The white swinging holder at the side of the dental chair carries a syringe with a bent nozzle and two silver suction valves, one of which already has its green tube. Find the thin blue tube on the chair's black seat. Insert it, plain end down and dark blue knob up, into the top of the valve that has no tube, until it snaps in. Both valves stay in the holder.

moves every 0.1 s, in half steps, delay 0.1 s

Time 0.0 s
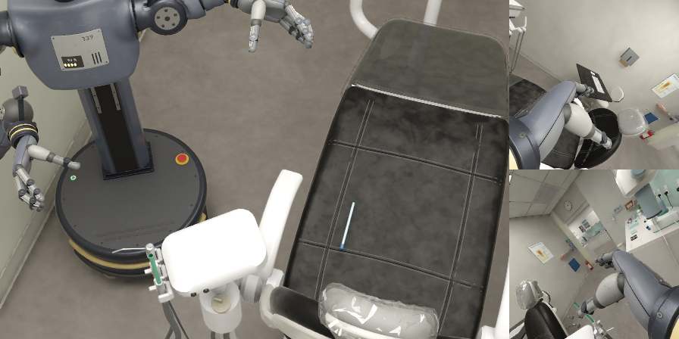C557 R386837461585516449453478415096t515488623i521606624m504606625r487607622l472604602e307899512 L504791514519525405402499480096t515512623i521394624m504394625r487393622l472396602e511819610

hold
Lm500502500
Li498500500m500519499r500511501l500502501
Li496500500m500544485r500542494l502524507
Li495500500m502556462r502564467l506554496
Lm502543456r503553448l507562468
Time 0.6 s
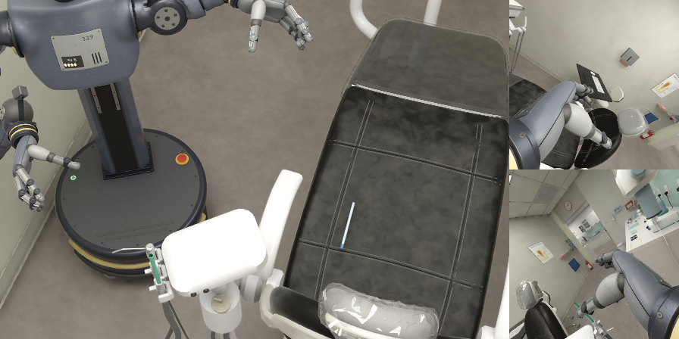C557 R386837461585516449453478415096t515488623i521606624m504606625r487607622l472604602e307899512 L504791514519525405402499480087t515512623i518395624m504426618r487420621l473409608e511819610

Li498500500m502519467r502525453l504540454
hold
Lm500501493r500500492l500500485
Lt500499500i499501500m500500496r500500497l501500494
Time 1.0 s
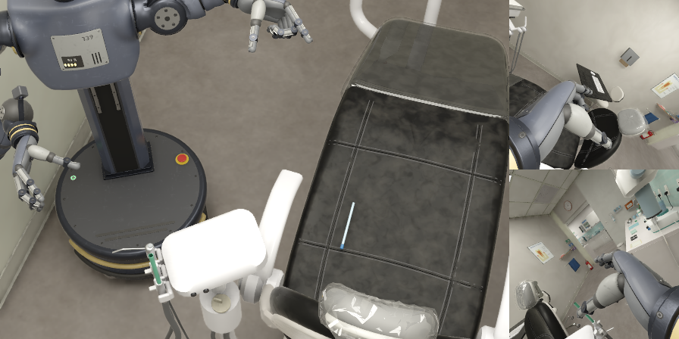C557 R386837461585516449453478415096t515488623i521606624m504606625r487607622l472604602e307899512 L504791514519525405402499480072t515512623i516395624m506456578r490460569l478461564e511819610

L502506498t500491501i499509501l501500496
L504516496t500488501i500511501
L512538494504502500500t500486500i500515497
L522560489506502500500t500488494i500513490
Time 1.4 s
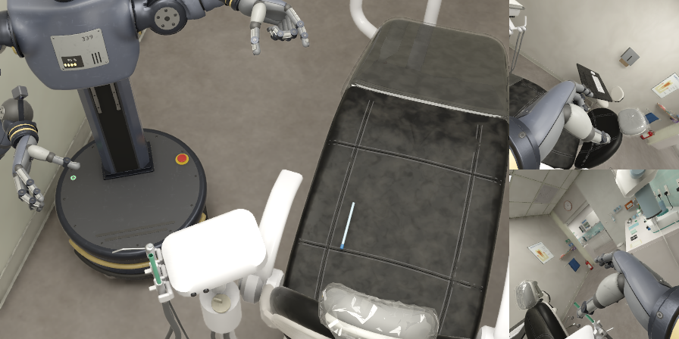C557 R386837461585516449453478415096t515488623i521606624m504606625r487607622l472604602e307899512 L505793513519525405402499480057t515503624i515405625m506456575r490460566l479461560e511820610

L530578483512504500500t500487487i501515483
L533590481522508497500t500488484i501511486
L533594479528508497500t501490487i502510492
L531594479530510497500t501487493i501510498
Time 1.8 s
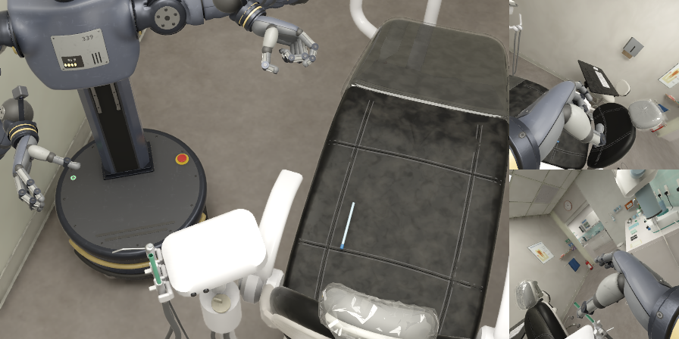C557 R386837461585516449453478415096t515488623i521606624m504606625r487607622l472604602e307899512 L512814510514539409401503486030t516485609i516424608m506456575r490460566l479461560e516844603

L531594481532510497500i501511500
L531594481532510499500t501489499i500505500e492566488
L531594481532508499500t501496500i500501500e492548500
L532594483532508497500t500499499i501505497m500500498r500500498l500500499e492540506
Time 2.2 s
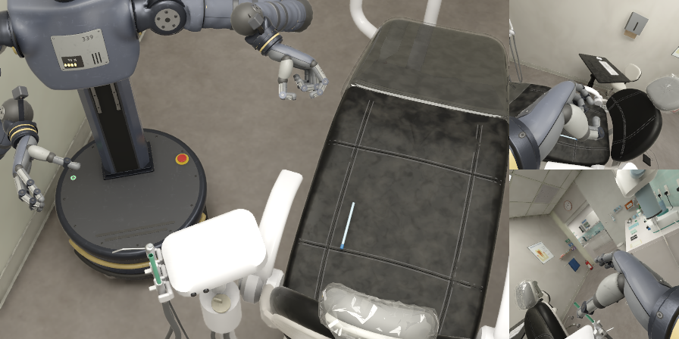C557 R386837461585516449453478415096t515488623i521606624m504606625r487607622l472604602e307899512 L518832506509557418400506493014t517474606i517433608m506456575r490460566l479461560e515858599

L531594481532510497500t499505500i500502500m500500499r500500499l501500500
L531594481532510497500t500499500
L531594481532510497500t500497500i500502500
L531594481530510497500t501487496i502511495m500500498r500499498l500499498
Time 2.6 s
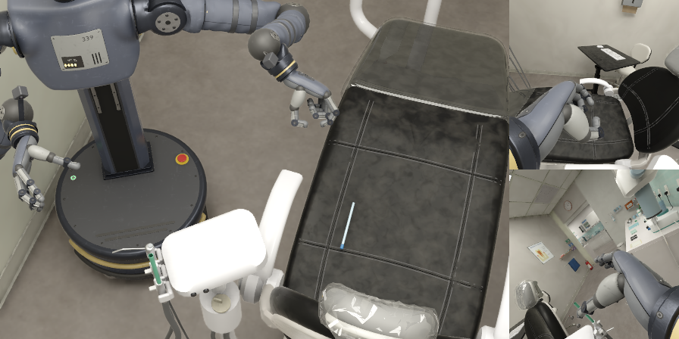C557 R386837461585516449453478415096t515488623i521606624m504606625r487607622l472604602e307899512 L525857502504577436400509504013t517473606i517435608m506456573r490460566l479461559e513866601

L529594481530510497500t500498499i500503499m500500501r500500501l499500500e502488508
L530596483532510497500t500501501i499497501r500500501l500500501e506472504
L530594483532510497500l500500501
L528594483530510499500
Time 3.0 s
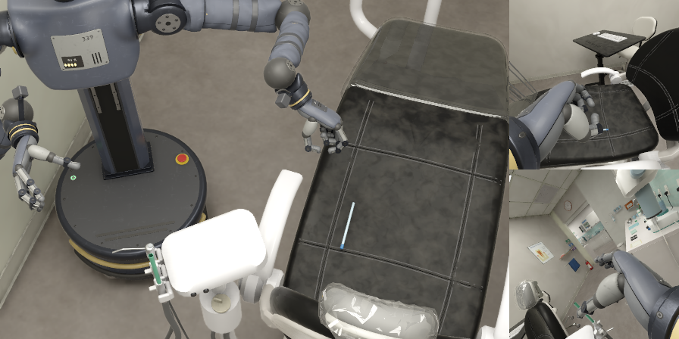C557 R386837461585516449453478415096t515488623i521606624m504606625r487607622l472604602e307899512 L532878499501590456401508514009t517471606i518436607m506456574r490460566l478461560e514861601

L530596483530510499500
L530598483530510497500
L526598483532510497500
L524600485532510497500
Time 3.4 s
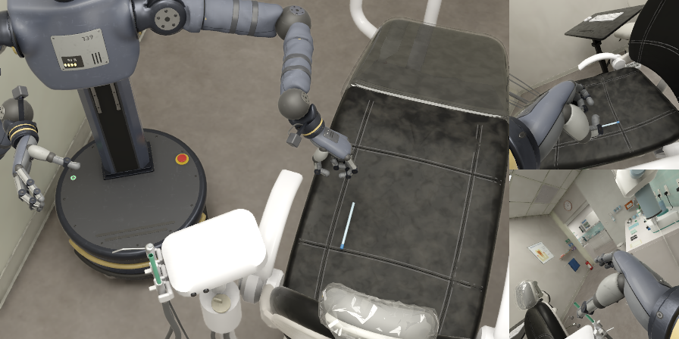C557 R386837461585516449453478415096t515488623i521606624m504606625r487607622l472604602e307899512 L538899497500597477403505523011t517471606i517435607m506456574r490460566l478461559e513867594

L524600485530510497500
L524600487530510497500
L524600489530510497500
L524602491530510497500
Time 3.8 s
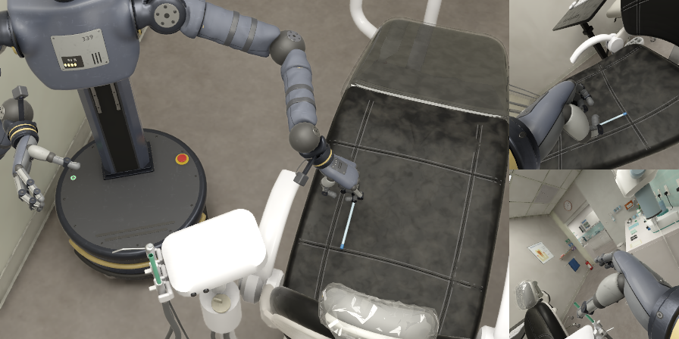C557 R386837461585516449453478415096t515488623i521606624m504606625r487607622l472604602e307899512 L543918495500600498405501530011t517471606i517435607m506456574r490460566l478461559e510875586

L524604493524508497500
L522606495516504498500
L518602499508502498500
L516596504
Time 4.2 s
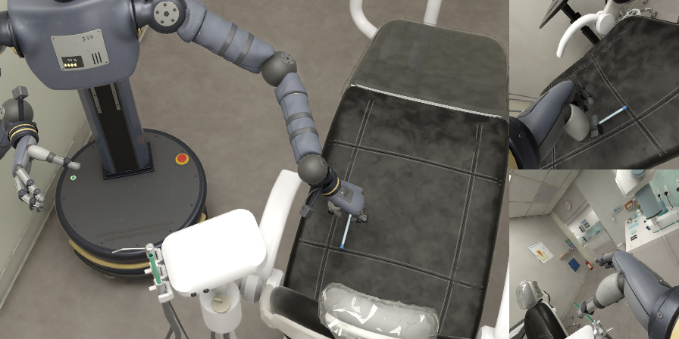C557 R386837461585516449453478415096t515488623i521606624m504606625r487607622l472604602e307899512 L547941494501599514406496535011t517471606i517435607m506456574r490460566l478461559e504883575

L514582508
L508566508
L504546508
L502528506
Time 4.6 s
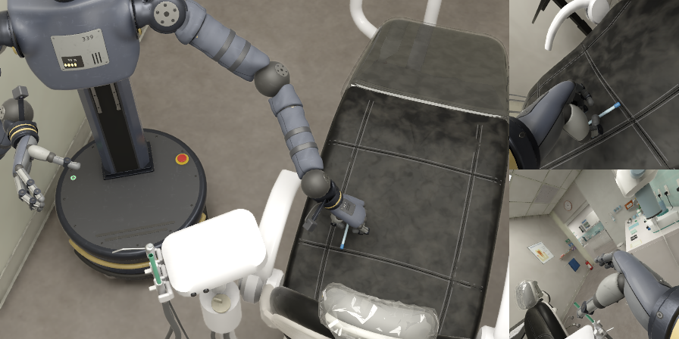C557 R386837461585516449453478415096t515488623i521606624m504606625r487607622l472604602e307899512 L550958496502599514406496535011t517471606i517435607m506456574r490460566l478461559e500889572

L500514502
hold
L500500500
hold
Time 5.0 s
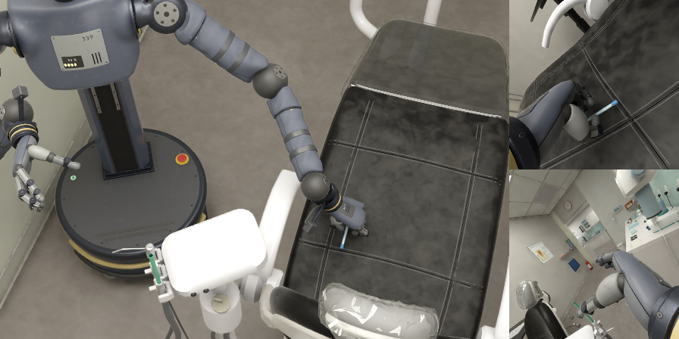C557 R386837461585516449453478415096t515488623i521606624m504606625r487607622l472604602e307899512 L550960496502599514406497535011t517471606i517435607m506456574r490460566l478461559e499891572

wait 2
L500500502
L502502504e506494504
L502504506e504494506
L502506508
L500510508
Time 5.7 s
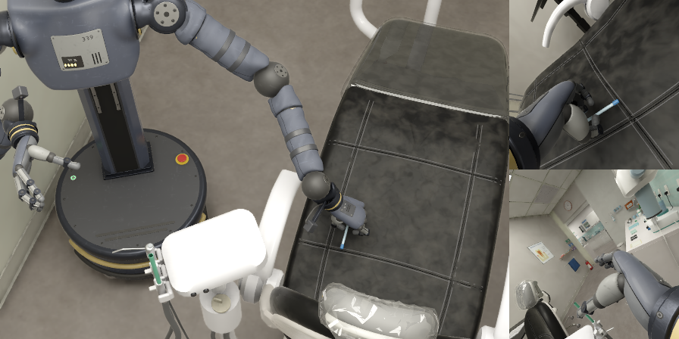C557 R386837461585516449453478415096t515488623i521606624m504606625r487607622l472604602e307899512 L551961497502599514406497535011t517471606i517435607m506456574r490460566l478461559e499890572

L500510506500498498500
L500510502
L500510502500500500500
L500510502
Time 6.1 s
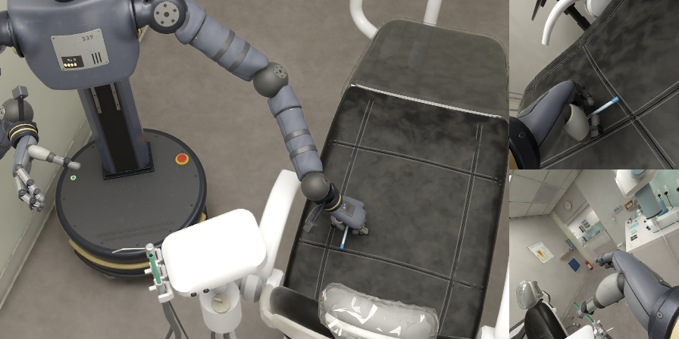C557 R386837461585516449453478415096t515488623i521606624m504606625r487607622l472604602e307899512 L551963498503599514406498534011t517471606i518435607m506456574r490460566l478461559e499891572

L500512504
L500500500t501500500i500500501
hold
hold
